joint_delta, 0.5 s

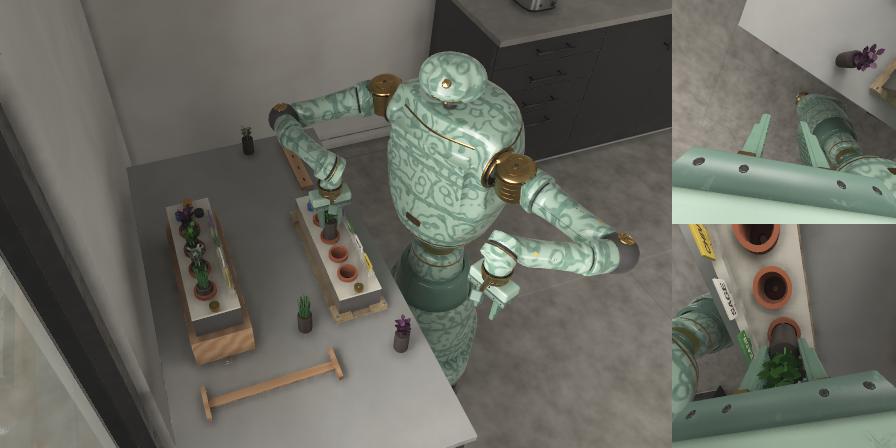R joints 85 35 -81 121 -138 120 -25, 381 -117 154, 0 -1 -100, 94 -35 0, 39. L joints 82 90 -62 126 144 -127 -100, 330 408 242, -1 0 -100, -5 -100 0, 38. Torso joints 353. Base. Camera 1163 839 1438, -44 -53 -72, -77 64 0

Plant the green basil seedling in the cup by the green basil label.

R457501474491466457514490 B500500500
